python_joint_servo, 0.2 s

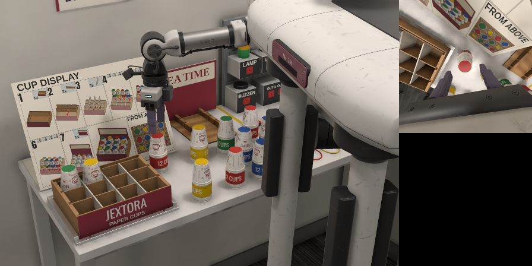R joints 13 104 -94 98 -77 84 22, 663 308 147, 0 1 -100, 88 -47 0, 64. Torso joints 631. Base. Camera -751 534 869, 86 -21 -47, -25 -97 -1
arm.servo_j([0.235, 1.815, -1.634, 1.714, -1.340, 1.466, 0.380])
arm.gripper.move(0.064)
torso.move(0.631)
base.move(0.000, 0.000, 0.000)

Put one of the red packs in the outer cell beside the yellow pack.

arm.servo_j([0.232, 1.767, -1.674, 1.727, -1.394, 1.430, 0.392])
